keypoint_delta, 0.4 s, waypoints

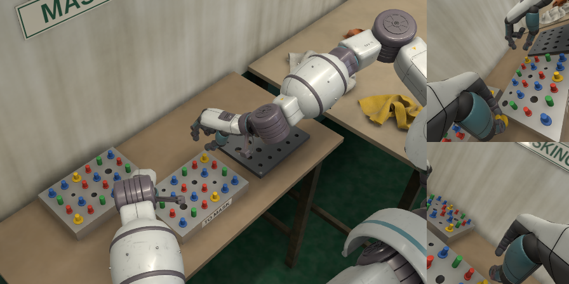R -14 1080 1042, -34 91 22, -77 -40 49, 11, tips 21 36 153, 23 80 155, 9 55 93. L -156 1103 821, -1 100 7, 15 7 -99, 0, tips 21 -44 153, 24 -73 155, 9 -54 84. Base. Camera 2031, 1 72 69, 100 -1 0

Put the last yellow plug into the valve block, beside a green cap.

R499501501504502497497498501t500500500i500500500m500500500 L497505571501501495500500504t501496499i501504499m500500500 B500500500
